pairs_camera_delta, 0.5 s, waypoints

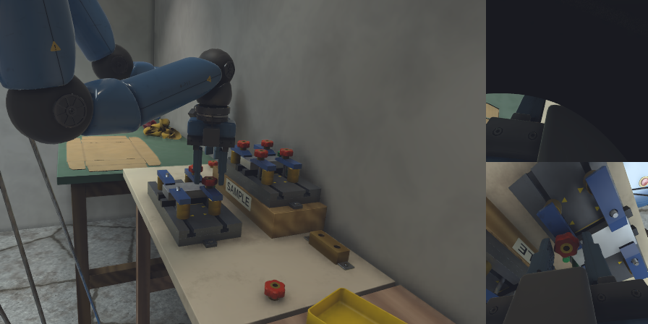R -71 33 741, -8 96 27, -99 -6 -8, 39. L -96 -29 1135, -8 96 27, 56 27 -78, 48. Base. Camera 1046, 8 -96 -27

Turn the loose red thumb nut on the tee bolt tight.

R: position x=+0 y=+2 z=+0 rotation rx=+5.3 ry=-65.5 rz=-17.8 | L: position x=+0 y=+0 z=+0 | base forward=+0 left=+0 turn_left=+0.0
